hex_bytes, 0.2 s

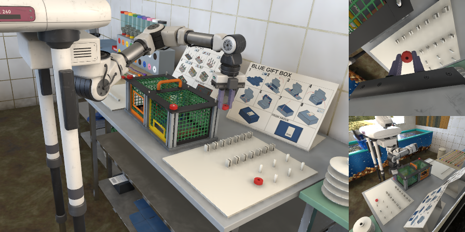R 213 404 1032, 0 100 -1, 97 0 26, 27. Base. Camera 1405, 3 41 91, 100 -6 0

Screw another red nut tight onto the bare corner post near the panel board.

A0683C6F87ED80969DFFF800800800
